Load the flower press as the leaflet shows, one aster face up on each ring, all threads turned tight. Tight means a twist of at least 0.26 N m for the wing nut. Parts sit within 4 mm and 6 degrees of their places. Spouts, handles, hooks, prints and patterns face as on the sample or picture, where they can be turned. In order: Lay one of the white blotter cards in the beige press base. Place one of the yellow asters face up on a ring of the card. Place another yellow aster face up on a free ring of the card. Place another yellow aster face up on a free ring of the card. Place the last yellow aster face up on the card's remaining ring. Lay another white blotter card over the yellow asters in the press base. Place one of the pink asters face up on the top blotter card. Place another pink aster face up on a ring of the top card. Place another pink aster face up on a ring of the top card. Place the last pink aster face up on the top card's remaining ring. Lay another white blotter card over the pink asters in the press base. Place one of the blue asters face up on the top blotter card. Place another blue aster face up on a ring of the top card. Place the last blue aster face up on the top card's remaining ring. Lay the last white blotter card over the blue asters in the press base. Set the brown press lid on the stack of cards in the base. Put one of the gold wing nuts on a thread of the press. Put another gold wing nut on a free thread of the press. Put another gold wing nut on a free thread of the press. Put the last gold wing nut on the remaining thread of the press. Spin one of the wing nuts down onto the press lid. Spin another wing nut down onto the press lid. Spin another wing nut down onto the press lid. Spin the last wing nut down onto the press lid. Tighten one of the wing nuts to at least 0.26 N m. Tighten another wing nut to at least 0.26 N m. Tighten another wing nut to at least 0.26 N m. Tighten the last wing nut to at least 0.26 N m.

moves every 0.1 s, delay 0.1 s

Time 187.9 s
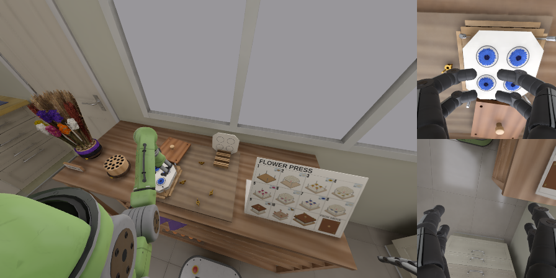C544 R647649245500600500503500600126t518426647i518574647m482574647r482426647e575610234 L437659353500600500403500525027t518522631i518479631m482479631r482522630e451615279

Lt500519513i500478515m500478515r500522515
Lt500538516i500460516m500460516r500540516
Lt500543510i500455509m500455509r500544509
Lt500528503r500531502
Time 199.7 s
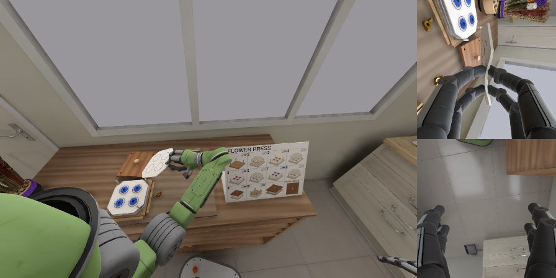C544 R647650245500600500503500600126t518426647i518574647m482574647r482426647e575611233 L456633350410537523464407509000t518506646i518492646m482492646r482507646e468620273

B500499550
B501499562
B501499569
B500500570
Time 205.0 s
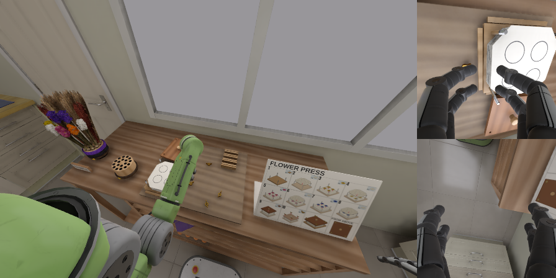C544 R647650245500600500503500600126t518426647i518574647m482574647r482426647e575611234 L468661348474596507407473525030t518523647i518477646m482477647r482523646e461615272

hold
hold
L498498503500498499500t500501500i500499500m500499500r500501500
L496496509501496498500
L493495520501494497500
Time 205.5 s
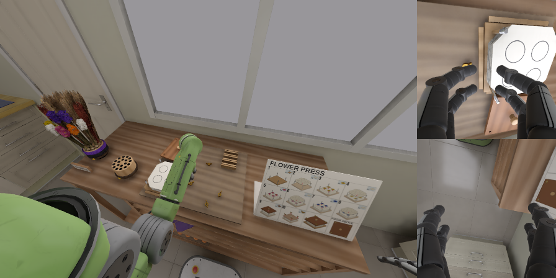C544 R647650245500600500503500600126t518426647i518574647m482574647r482426647e575611234 L468660349476597506406475524031t518523647i518477646m482477647r482523646e461615272

L491496530501491496500
L487497540501488495500
L485498547502486494500
L484499552502485493500
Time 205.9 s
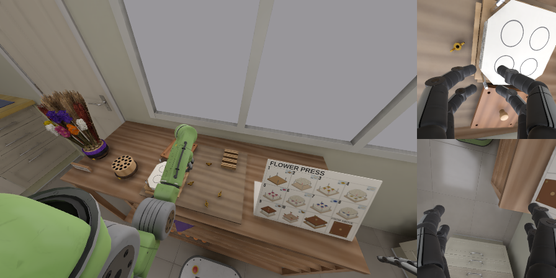C544 R647650245500600500503500600126t518426647i518574647m482574647r482426647e575611234 L464659363481598504403480510032t518524647i518476646m482476647r482524647e462612283

L484499553502485493500
L484499553501485493500
L484499553501485493500
L484500552502485494500
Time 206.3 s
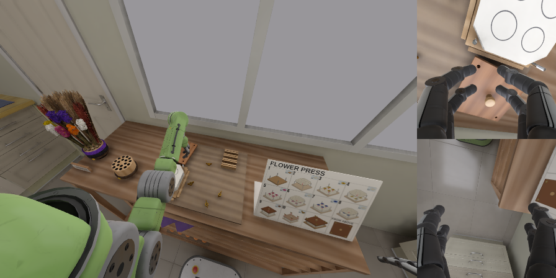C544 R647650245500600500503500600126t518426647i518574647m482574647r482426647e575611233 L458659382488599501401489491032t518524647i518476646m482476647r482524647e460605304

L485501549502485494500
L487504542501486495500
L490507532501489495500
L494508519501492497500
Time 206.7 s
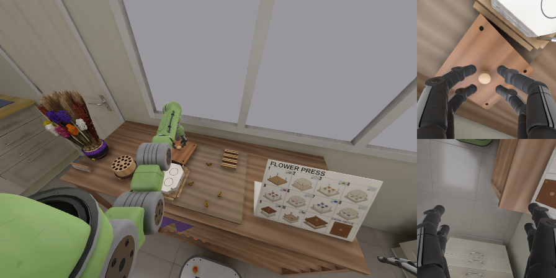C544 R647650245500600500503500600126t518426647i518574647m482574647r482426647e575611233 L453659402497600499404497471032t518524647i518476646m482476647r482524647e455593325

L497507509501495498500
hold
L500501500
L500500499501500500500
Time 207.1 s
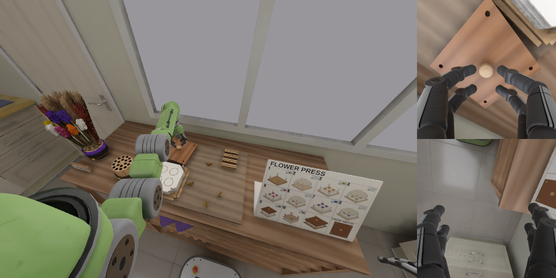C544 R647650245500600500503500600126t518426647i518574647m482574647r482426647e575611233 L451662407500600499407500463032t518524647i518476646m482476647r482524647e453589331

hold
hold
hold
L500502498
L500505498
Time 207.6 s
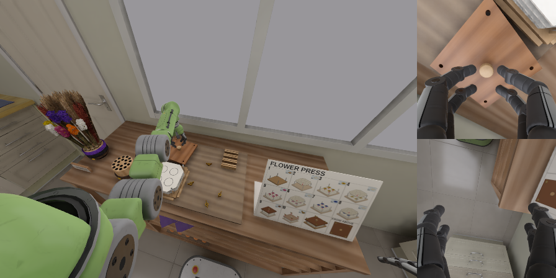C544 R647650245500600500503500600126t518426647i518574647m482574647r482426647e575611233 L451663408500600500407500463032t518524647i518476646m482476647r482524647e453590331

L500510498
L500514499
L500516498
L500515498
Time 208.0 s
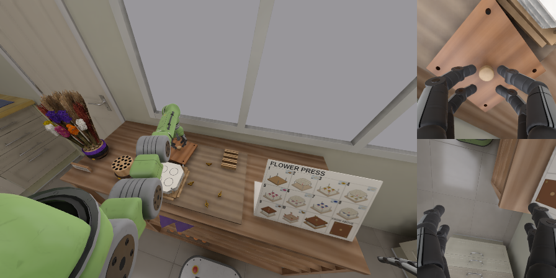C544 R647650245500600500503500600126t518426647i518574647m482574647r482426647e575611233 L451667408500600500407500463032t518524647i518476646m482476647r482524647e453591331

L499511499
L499506499
L500502498
L500500498
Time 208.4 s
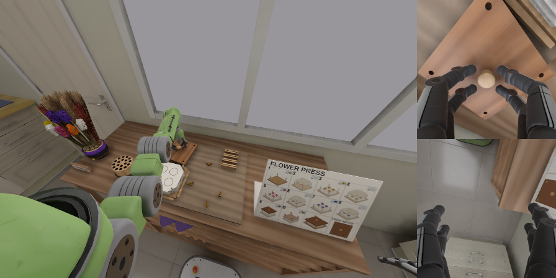C544 R647650245500600500503500600126t518426647i518574647m482574647r482426647e575611233 L451672408500600500407500463032t518524647i518476646m482476647r482524647e453593332

hold
Lt500497500i500502500m500503500r500497500
Lt500495500i500504500m500505500r500495500
Lt500495500m500505500
Lt500495500i500504500m500505500r500495500
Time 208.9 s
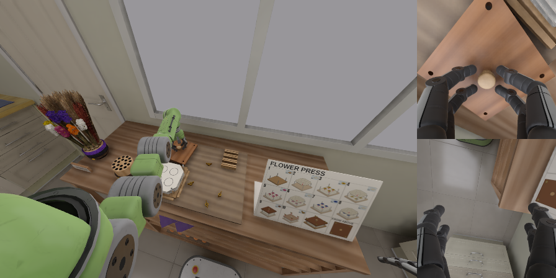C544 R647650245500600500503500600126t518426647i518574647m482574647r482426647e575611233 L451672408500600500407500463028t518521647i518477646m482478647r482522647e453593332

Lt500495500i500504500m500505500r500495500
Lt500495500i500504500m500505500r500495500
Lt500495500i500504500m500505500r500495500
Lt500495500i500504500m500505500r500495500
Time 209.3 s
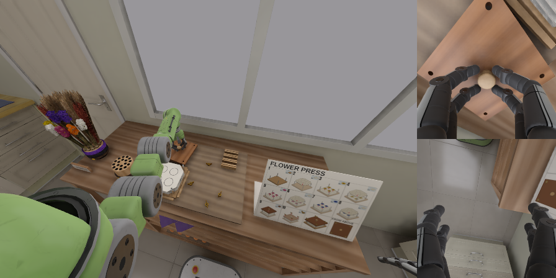C544 R647650245500600500503500600126t518426647i518574647m482574647r482426647e575611233 L451672408500600500407500463017t518515647i518482646m482484647r482516647e454593332

Lt500495500i500504500m500505500r500495500
Lt500495500i500504500m500505500r500495500
Lt500501500i500504500m500505500r500495500
Lt500501500i500504501m500501500r500495500
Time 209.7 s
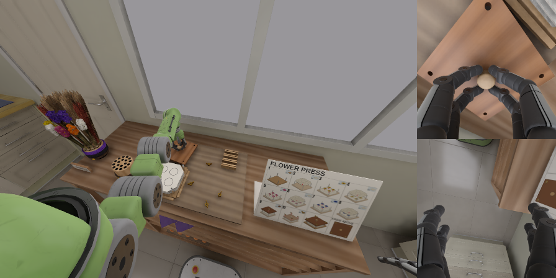C544 R647650245500600500503500600126t518426647i518574647m482574647r482426647e575611233 L451672408500600500407500463007t518510647i518487646m482489647r482511647e454593332

Li500505500m500500499r500499499
Lt500493497i500507497m500510496r500491496
Lt500481491i500523487m500527486r500475486
Lt500475486i500531480m500534479r500467479
hold
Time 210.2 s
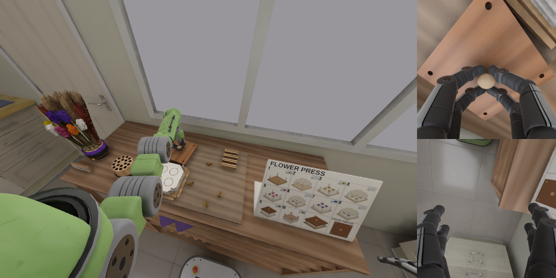C544 R647650245500600500503500600126t518426647i518574647m482574647r482426647e575611233 L451672408500600500407500463000t519507646i518491646m482494646r482506646e453593332

L499496498t499481489i500528483
L500492498m500530481r500470481
L500484497
L500475496t499480487i500531479m500533477r500467477
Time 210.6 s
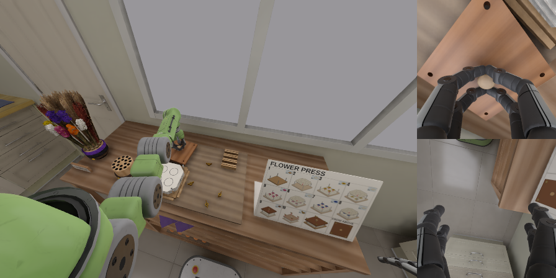C544 R647650245500600500503500600126t518426647i518574647m482574647r482426647e575611233 L451671407500600500407500463000t520504644i518493645m482495645r482505645e454593331

L499464495t499481488i500530481m500531479r500468479
L498459492t499478486i500533477m500535475r500465475
L497461487t499476484i500536474m500538471r500462471
L496468480500499500500t499474482i500538471m500539469r500460469
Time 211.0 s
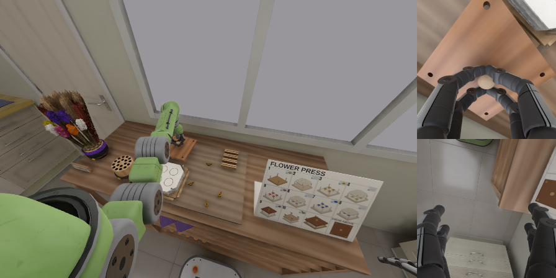C544 R647650245500600500503500600126t518426647i518574647m482574647r482426647e575611233 L451659406500600500407500463000t520504644i518493644m482495645r482505645e453590328

L494479470500498500500m500539469
L492489461499497500500i500538472
L491497455499496500500
L491500453499496500500
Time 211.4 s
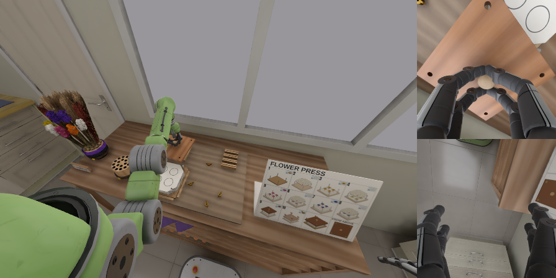C544 R647650245500600500503500600126t518426647i518574647m482574647r482426647e575611233 L449650395500600501408500461000t520503644i518493644m482495645r482505645e453591317

L491502452499496500500
L491502453499496500500
L491502453499496500500
L491502453499496500500
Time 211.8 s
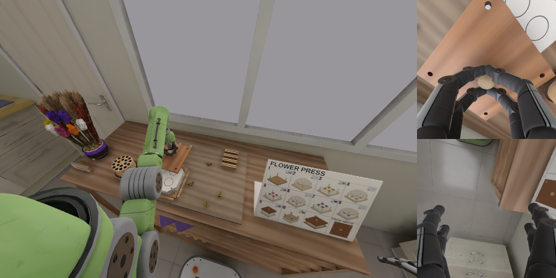C544 R647650245500600500503500600126t518426647i518574647m482574647r482426647e575611233 L446651376500600501410500456000t520503644i518493644m482496645r482505645e452596299

L491502456499497500500
L492502463499497500500
L494501474
L497501483
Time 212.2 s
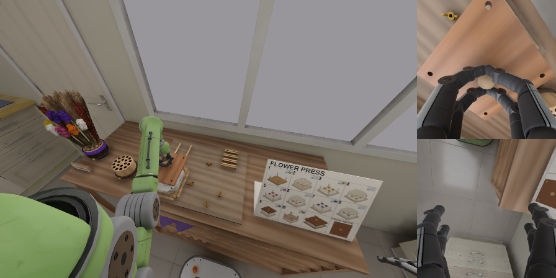C544 R647650245500600500503500600126t518426647i518574647m482574647r482426647e575611233 L442651360500600501413500451000t520503644i518493644m482496645r482505645e452606284

L498500491499499500500
hold
hold
hold
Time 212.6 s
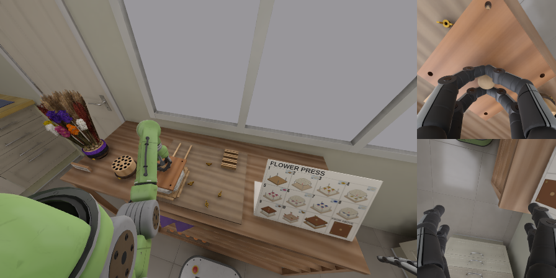C544 R647650245500600500503500600126t518426647i518574647m482574647r482426647e575611233 L442652355500600501413500450000t520503644i518493644m482496645r482505645e452608281

L500500499
L500501499
L499503499
L499504500500501500500
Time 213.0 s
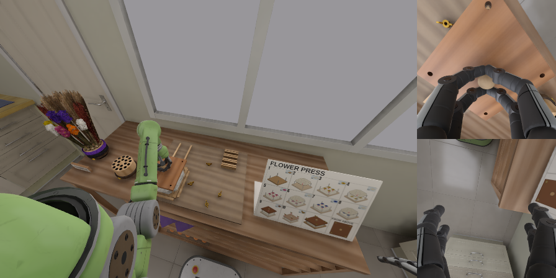C544 R647650245500600500503500600126t518426647i518574647m482574647r482426647e575611233 L442653355500600500413500450000t520503644i518493644m482496645r482505645e452608281

L499506500
L500507499
L500506499
L500505499
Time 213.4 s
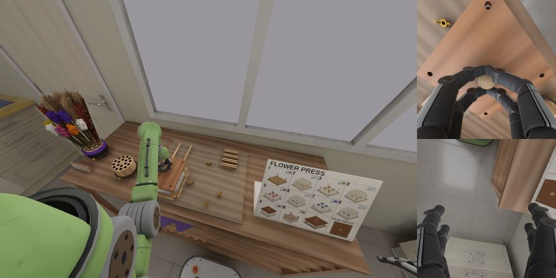C544 R647650245500600500503500600126t518426647i518574647m482574647r482426647e575611233 L442655355500600500413500451000t520503644i518493644m482496645r482505645e452610281

L500502499
L500500499
hold
L499499499
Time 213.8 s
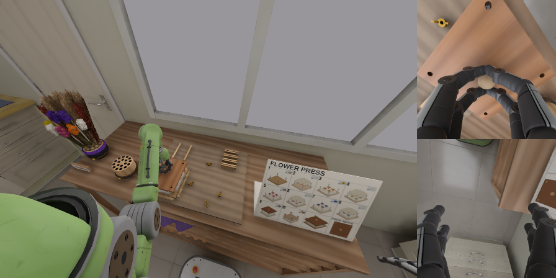C544 R647650245500600500503500600126t518426647i518574647m482574647r482426647e575611233 L442657355499600500413500451000t520503644i518493644m482496645r482505645e452611281

Le499514506
Le499514506
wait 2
L500500499
L500501499
L500504499
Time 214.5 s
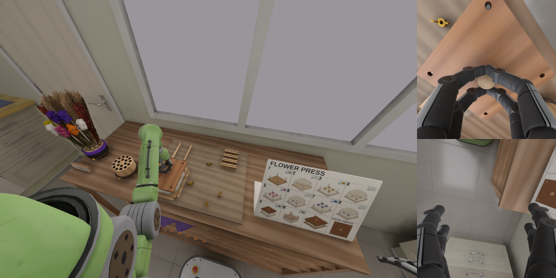C544 R647650245500600500503500600126t518426647i518574647m482574647r482426647e575611233 L442657355500600500413500451000t520503644i518493644m482496645r482505645e452611281

L499506499
L499507499
L499507499
L500505499
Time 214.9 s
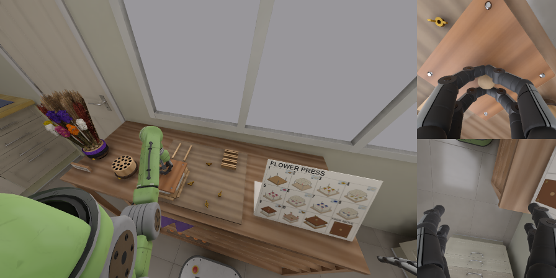C544 R647650245500600500503500600126t518426647i518574647m482574647r482426647e575611233 L442660355499600500413500451000t520503644i518493644m482496645r482505645e452613280

L500504498t498476483i500537472m500539470r500461470
Lt499484490i500527483m500528481r500471481e499507503
Lt499503499i500505497m500504496r500495496e499507503
L499500499t499516502i500488501m500486501r500513501
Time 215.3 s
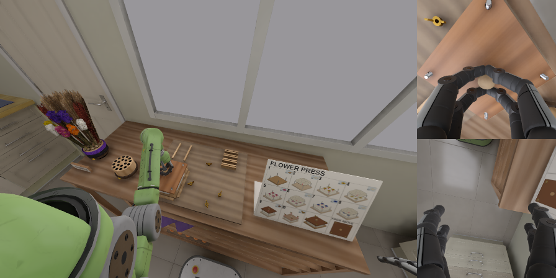C544 R647650245500600500503500600126t518426647i518574647m482574647r482426647e575611233 L442662355499600500413500451000t520503644i518493644m482496645r482505645e452614280

Lt499517503i500486502m500484502r500515502
Lt499516503i500483503m500483503r500517502
Li500490502
Lt500502500i500497500m500497500r500504500
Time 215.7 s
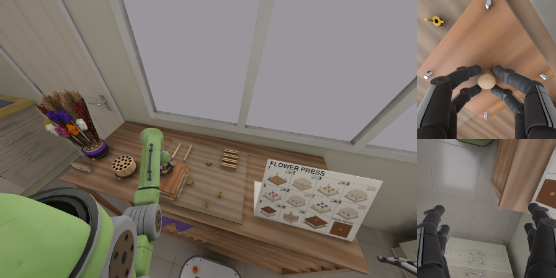C544 R647650245500600500503500600126t518426647i518574647m482574647r482426647e575611233 L442662355499600500413500451022t519520646i518481646m482482646r482518646e452615280

L500499499t500499500i500501500r500499500
L500496499r500498500
L499492499
L499487499
